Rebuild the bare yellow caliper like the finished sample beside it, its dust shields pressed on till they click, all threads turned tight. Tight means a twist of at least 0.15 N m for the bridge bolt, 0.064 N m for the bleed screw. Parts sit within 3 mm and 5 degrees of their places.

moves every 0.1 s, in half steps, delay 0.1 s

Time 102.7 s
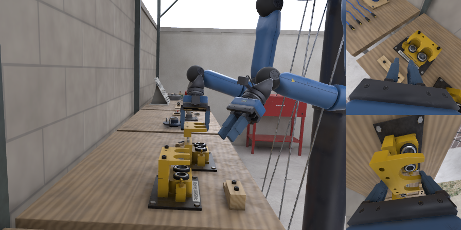C509 R523554531499590457600500497084e597513586 L538543455441571460444501583025e652512488

R502520499
R500518500
R502518501
hold
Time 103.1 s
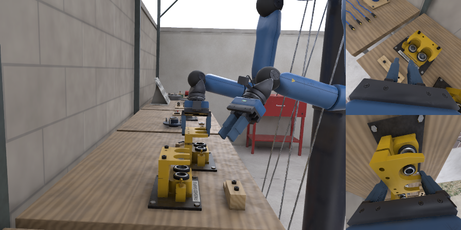C509 R524558529498590456600501497084e598513587 L539543455441571460444501583025e652512488

R501502502
hold
hold
R501500502501500498510
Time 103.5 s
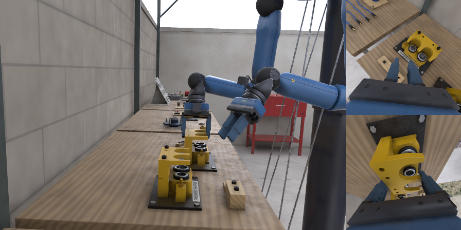C509 R524560529498590456600501497084e598513587 L538543455441571460444501583025e652512488

hold
R501498502
hold
hold
